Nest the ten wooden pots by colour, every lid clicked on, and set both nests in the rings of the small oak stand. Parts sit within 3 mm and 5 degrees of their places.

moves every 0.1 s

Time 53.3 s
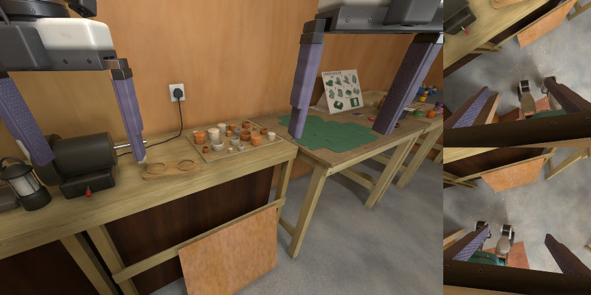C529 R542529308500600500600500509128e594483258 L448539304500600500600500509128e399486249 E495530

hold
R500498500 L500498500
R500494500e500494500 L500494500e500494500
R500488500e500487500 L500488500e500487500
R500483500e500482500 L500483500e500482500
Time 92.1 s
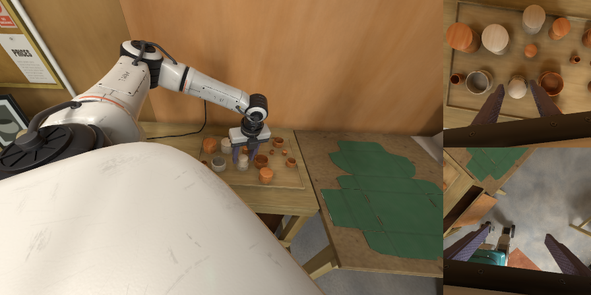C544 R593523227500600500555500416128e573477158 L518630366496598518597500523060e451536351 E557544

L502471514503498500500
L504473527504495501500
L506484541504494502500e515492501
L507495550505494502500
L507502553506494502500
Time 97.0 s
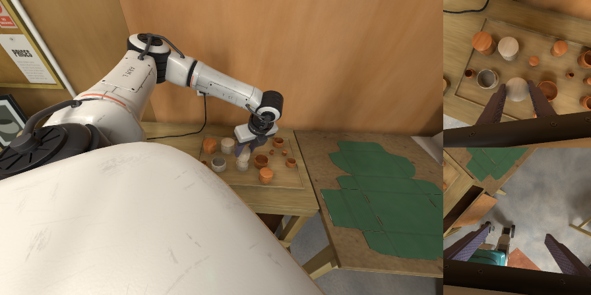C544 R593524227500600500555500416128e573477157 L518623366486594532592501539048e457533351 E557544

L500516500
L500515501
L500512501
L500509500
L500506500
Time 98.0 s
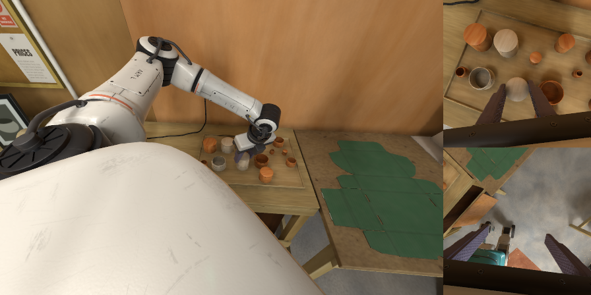C544 R593522227500600500555500416128e573477159 L518630367486593533592500539048e461535352 E557544

hold
L499497500
L498484500
L493467501
L484458500
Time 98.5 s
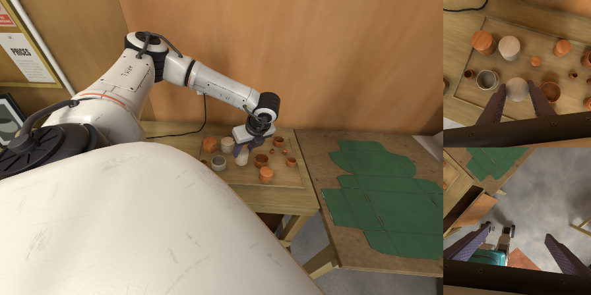C544 R593522227500600500555500416128e573476158 L515620366487594532592500539048e456532351 E557544

L469466500501500500500
L457480500
L456493500
L462501500e463506488
L476506500
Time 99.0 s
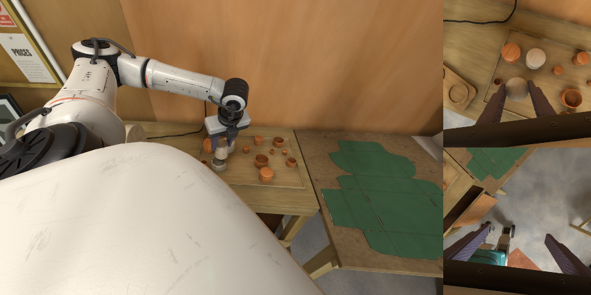C544 R593523227500600500555500416128e573477158 L495614366487594533592499539048e432535346 E557544

L490508500
L497507500
hold
hold
hold
L500507500
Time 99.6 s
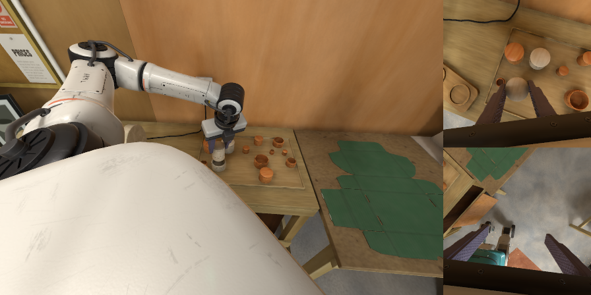C544 R593523227500600500555500416128e573477158 L494616366486593533592500539048e430535345 E557544

L500515500
L500516500
L500515500
L501516500
L500518499
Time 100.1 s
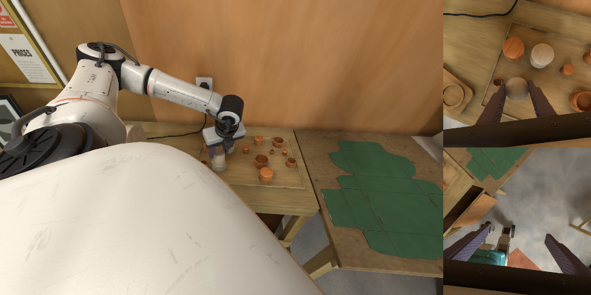C544 R593523227500600500555500416128e573477158 L494625366486593533592500539048e433536346 E557544

L500515499
L500509500501500500510
L500504500
hold
hold
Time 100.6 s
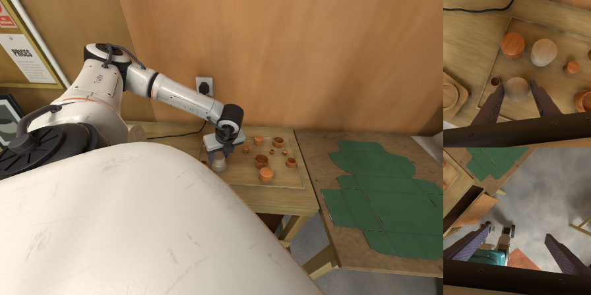C544 R593523227500600500555500416128e573477158 L494630366486593534592500539058e435537347 E557544

hold
hold
L500490500
L501479501499499500511
L502470504497496499500
L503467510496492498500
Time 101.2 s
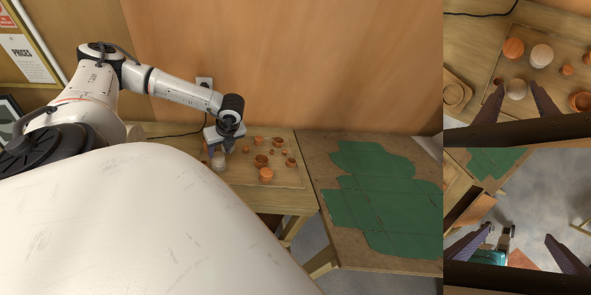C544 R593523227500600500555500416128e573477158 L494621367486594532591499542058e432536346 E557544

L508480523495489497500
L514496536494488496500
L516507541494488496500
L515512539495488497500
L512516532496489497500
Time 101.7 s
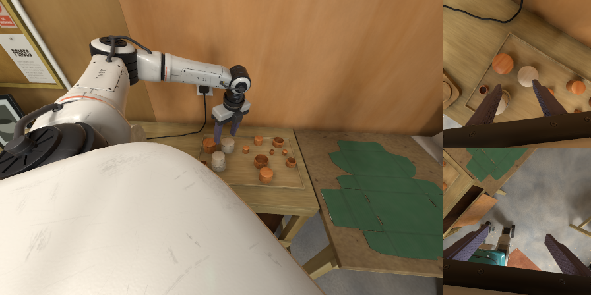C544 R593523227500600500555500416128e573477158 L501619385487598518579500561069e441534349 E557544

L509518523497492497500
L505516513498495498500
L502512504499497499500
L501506501
L500502500
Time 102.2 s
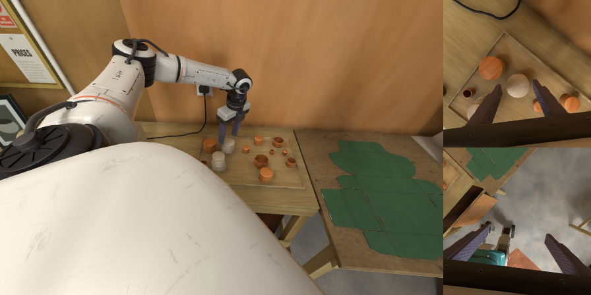C544 R593523227500600500555500416128e573477158 L504626391488599512573501568069e449535350 E557544

hold
hold
L500510500
L500520500
L500522500
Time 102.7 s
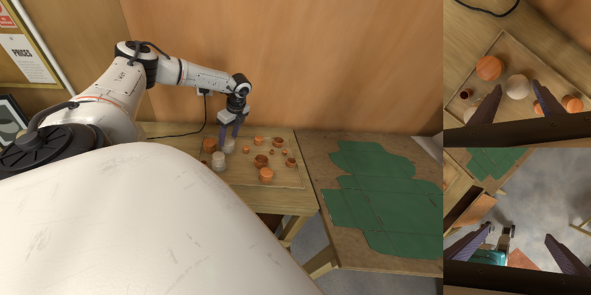C544 R593523227500600500555500416128e573477158 L504630391488598512573500568069e450537351 E557544

L500518500500500500478
L500511500
L500504500
L500501500
hold
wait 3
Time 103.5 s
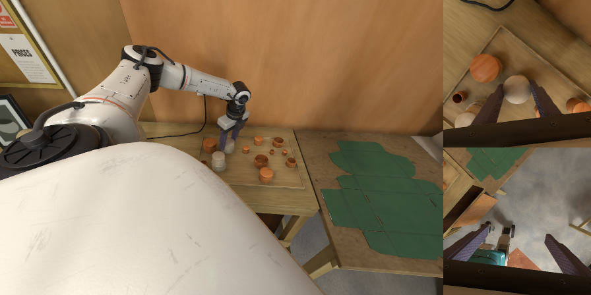C544 R593523227500600500555500416128e573477158 L504636391488598512573500568058e451538351 E557544

L500488499
L499473496
L495461488
L491456478500500500500
L487460468
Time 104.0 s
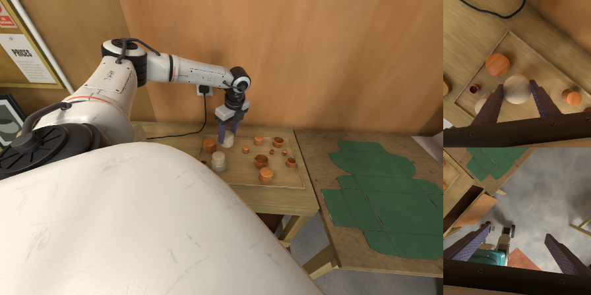C544 R593523227500600500555500416128e573477158 L502620386489598513573499568058e442535349 E557544

L485469461
L484481458
L485490462
L490500474
L495507486
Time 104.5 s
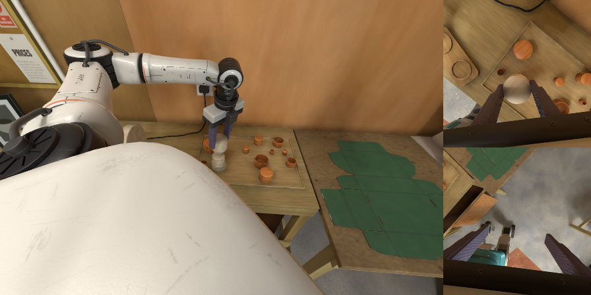C544 R593523227500600500555500416128e573477158 L494611367489598514573499568058e429536345 E557544

L498507495
hold
hold
hold
L500511500
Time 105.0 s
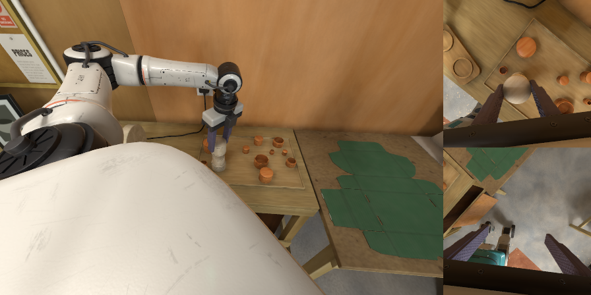C544 R593523227500600500555500416128e573477158 L494613366488599513573500568058e428536345 E557544

L500521500
L500521500
L500518500500500500500
L500518500
L501519500
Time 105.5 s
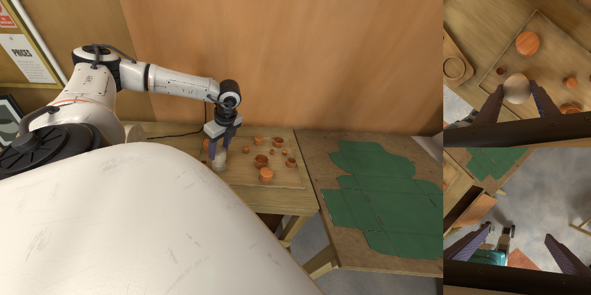C544 R593523227500600500555500416128e573477158 L494624366488598513573500568058e431537345 E557544

L501515500
L500509500
L500506500
L500507500
L500508500
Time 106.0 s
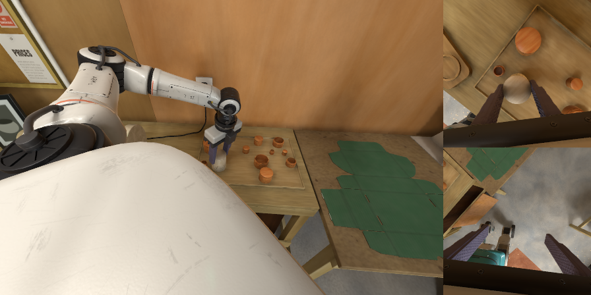C544 R593523227500600500555500416128e573477158 L494629366488598513573500568058e432538346 E557544

L499510500
hold
L499509500
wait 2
L499497500
L498484499
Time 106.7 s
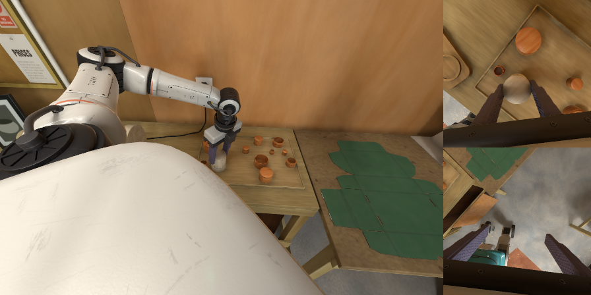C544 R593523227500600500555500416128e573477158 L494628365488598513573500568058e432538346 E557544

L493467498
L484458494
L471467488
L458480483
L452489481e454516466
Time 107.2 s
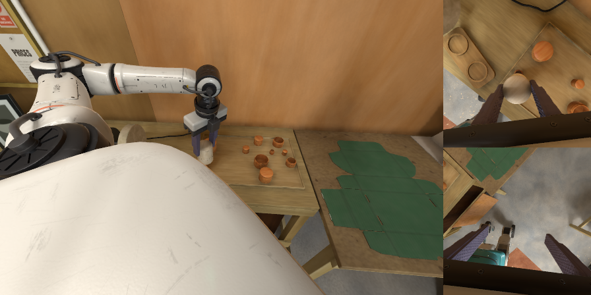C544 R593523227500600500555500416128e573477158 L479611360489598513573499568058e416539337 E557544

L451493481e455521461
L451497480
L452500480
L457504483500500501500e469511454
L464507486e477510459
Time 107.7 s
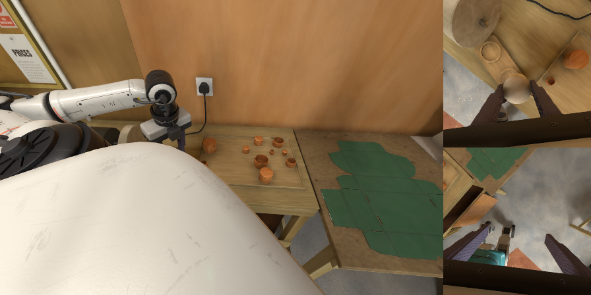C544 R593523227500600500555500416128e573477158 L454612349489598513573499568058e394548313 E557544

L477508491e486504473
L490509496
L497506499
hold
hold
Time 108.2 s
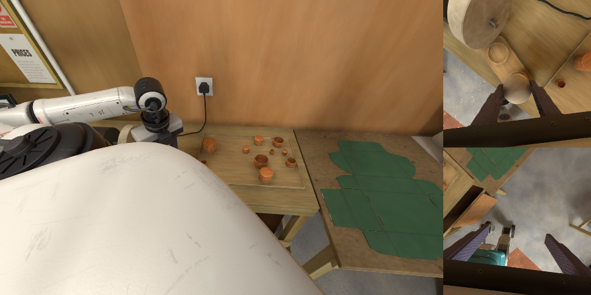C544 R593523227500600500555500416128e573477158 L449614348488598513573500568058e390549305 E557544

L499510500
L499519500
L500521500e500501500
L500519500e500502500
L500514501e500500501
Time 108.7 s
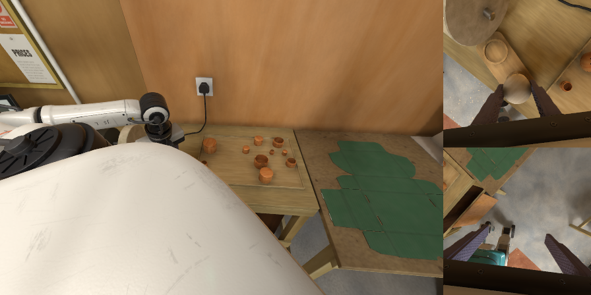C544 R593523227500600500555500416128e573477158 L449624348488598513573500568058e390549305 E557544

L500509500500500500523e499500500
L500504500
hold
hold
hold
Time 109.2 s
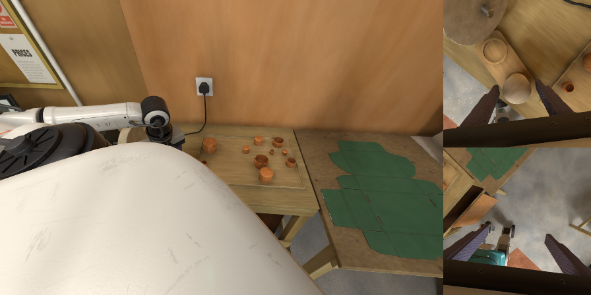C544 R593523227500600500555500416128e573477158 L449626348488598513573500568081e390549306 E557544

hold
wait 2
L499509501
L497517503
L496521504e501501502
L497521504e500503501
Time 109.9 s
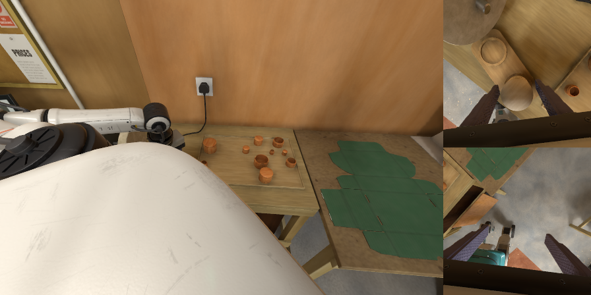C544 R593523227500600500555500416128e573477158 L448632349488598513573500568081e391549307 E557544

L498517503e500503501
L499512500500500500478
L500507500
hold
hold
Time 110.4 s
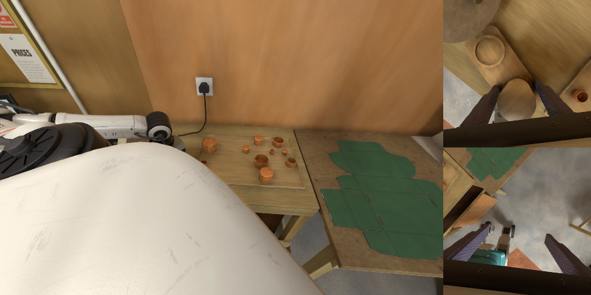C544 R593523227500600500555500416128e573477158 L447638350488598513573500568081e392549308 E557544

hold
hold
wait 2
L505500498500502500500
L508500497500505500500
L508500497500505500500
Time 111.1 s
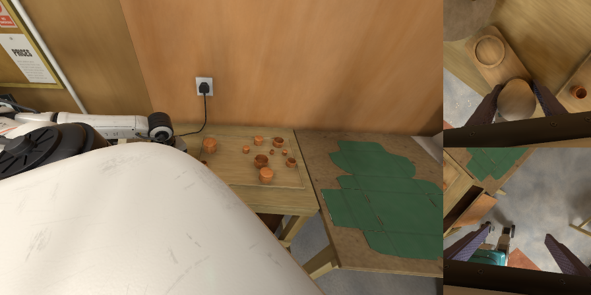C544 R593523227500600500555500416128e573477158 L449638349488598513576500566071e392549309 E557544

L506500498500503499510
L503500499500502499500
hold
hold
L500500500
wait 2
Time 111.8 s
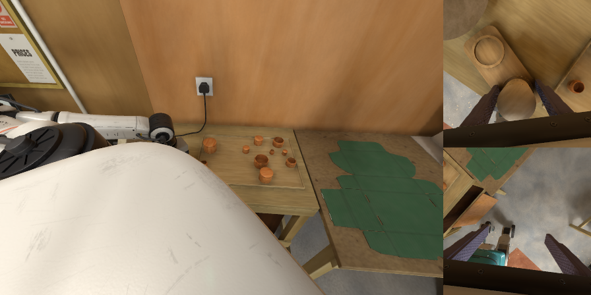C544 R593523227500600500555500416128e573477158 L451638348490598514578499563081e392549309 E557544

L500488500
L500473500e496500492
L500460500500501500500e496502490
L501452501501503501460e496499493
L507451502501506501460e500498502
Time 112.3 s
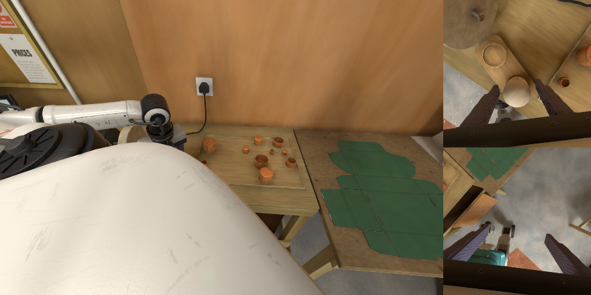C544 R593523227500600500555500416128e573477158 L451621349490598515579499561081e390549306 E557544

L515457505501509501460e505499513
L531472510502511501460e517494533
L546486515502512501479e528491548
L553495517502512501500
L554498517502511500500
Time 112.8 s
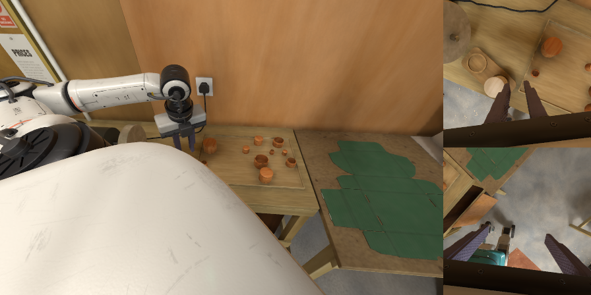C544 R593523227500600500555500416128e573477158 L470608355492598520590499544031e402545324 E557544

L553500516502511500500
L553501516502511500500
L553502516502511500500
L553502516502512499500
L552503515502512499500
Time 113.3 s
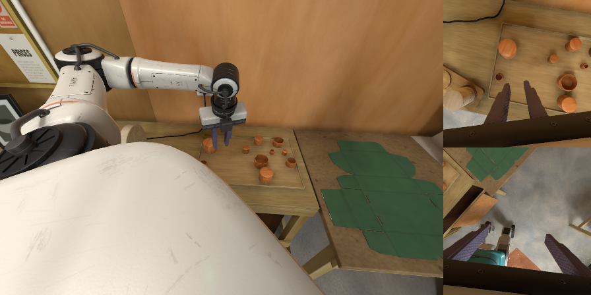C544 R593523227500600500555500416128e573477158 L499608364495597525597499524031e427536344 E557544

L552504516503511500500e547489517
L553505516503511500500e546487513
L553505516503512499500
L552506517502512499500
L552508516502511500500
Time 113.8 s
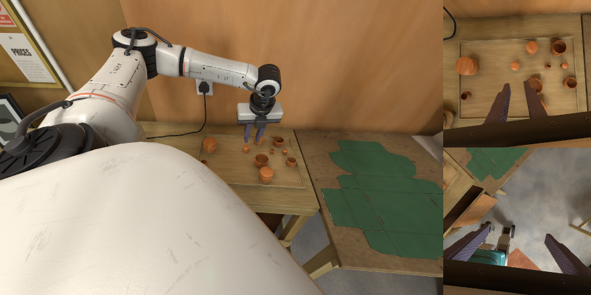C544 R593522227500600500555500417128e573476158 L528611372501596529600499502031e454531351 E557544

L552509516503511500500
L552510516503512499500
L551512516502512499500
L549515516502511499500
L543519514503510499500
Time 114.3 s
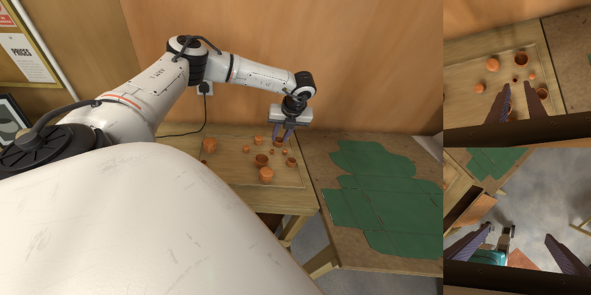C544 R593522227500600500555500416128e573476158 L557617381506595531598500481031e481534349 E557544

L534520512503509499500
L520518508502507499500
L507514504
L501508502
L500502501501501500500
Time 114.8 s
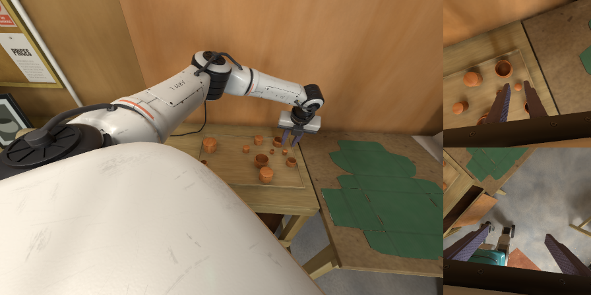C544 R593522227500600500555500416128e573476158 L567626384510594532596500471031e490540345 E557544

hold
L499500501500500500500
L499502501
L500513501
L501524501
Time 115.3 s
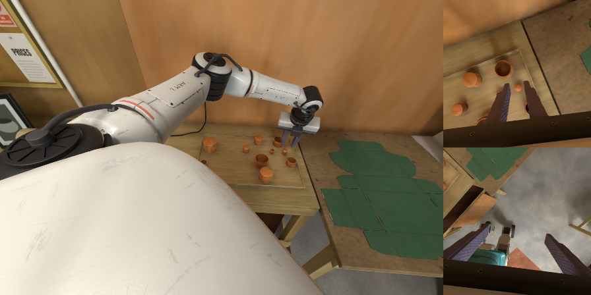C544 R593522227500600500555500416128e573477158 L567628384510594533596500471031e491541345 E557544

L501527501
L500523500500500500469
L500513500
L500504500
hold
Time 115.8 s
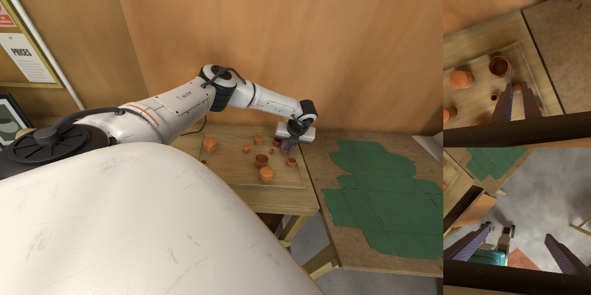C544 R593522227500600500555500416128e573477158 L567638384510594533596500471020e493546343 E557544

hold
hold
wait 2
L499490500
L497478500
L489467501e483479509
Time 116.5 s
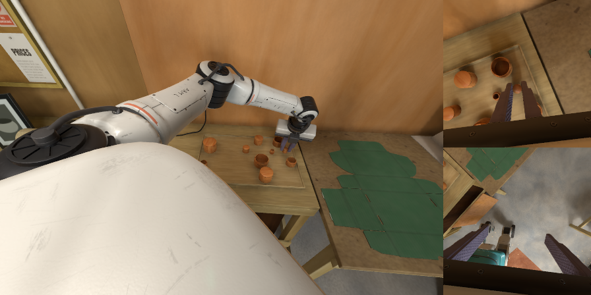C544 R593522227500600500555500416128e573476158 L566633384510594533596500471020e491544345 E557544

L479464502e472474511
L472473503e468482512
L471487502e470490508
L480500501
L491506501
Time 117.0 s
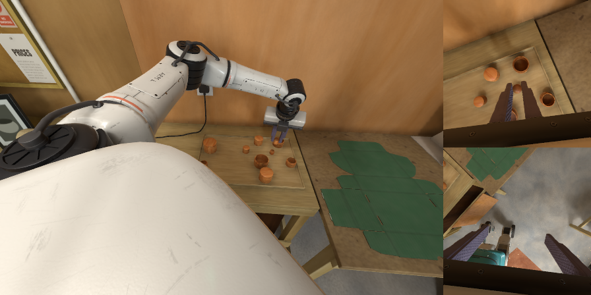C544 R593523227500600500555500416128e573477158 L554622385510594533596500471020e477536350 E557544

L497506501
hold
hold
hold
L501510499
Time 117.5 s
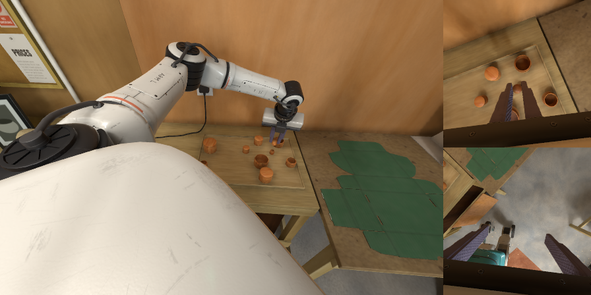C544 R593523227500600500555500416128e573477158 L553624385510594533596500471020e476537350 E557544

L501519499
L500521500
L500517500
L500512499
L500507500
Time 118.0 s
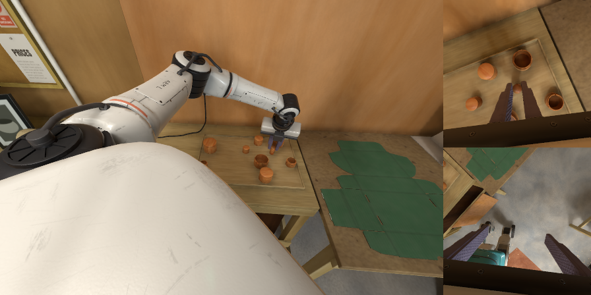C544 R593523227500600500555500416128e573477158 L553633385510594533596500471020e478541349 E557544

L500506501
L500507500
L499510500
L500509501
L500509501
